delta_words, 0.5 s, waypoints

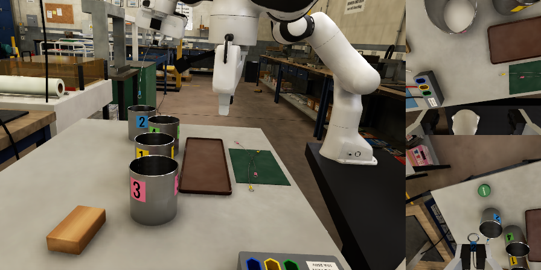R -182 21 1164, -22 98 1, 94 21 -28, 6. L 54 116 542, 0 100 0, 18 0 98, 80. Camera 364, 2 32 95, 100 -6 0

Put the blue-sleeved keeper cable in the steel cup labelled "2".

R right 14 down 159 near 13 tipaway 1 ccw 13 tipright 12 close 6
